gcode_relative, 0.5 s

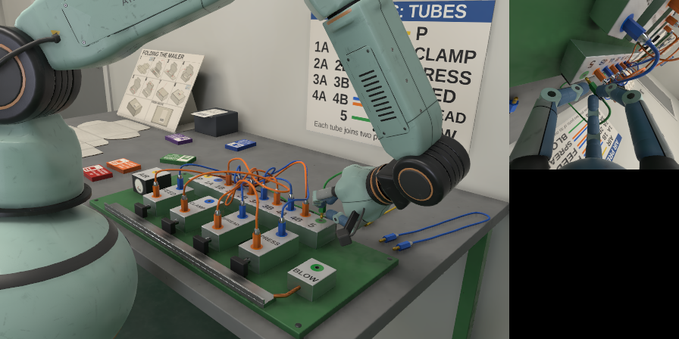R 340 -291 75, 42 73 -54, 8 56 83, 11, tips 0 -17 147, 9 7 145, -11 4 145. Base. Camera -350 -575 406, 79 51 -34, 54 -84 0

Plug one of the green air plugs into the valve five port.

G91 G1 X0.7 Y0.1 Z-8.4 A-3.3 B1.4 C0.0 S0.0
